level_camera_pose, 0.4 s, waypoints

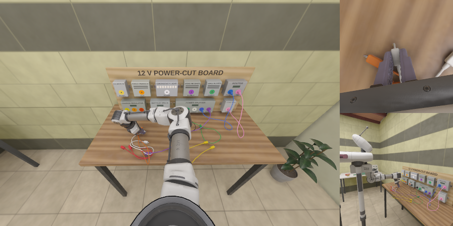R -191 622 525, 42 87 27, 53 1 -85, 13. Base. Camera 1438, 0 65 76, 100 0 0
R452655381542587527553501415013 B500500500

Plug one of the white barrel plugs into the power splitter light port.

R451645381541587528556501417000
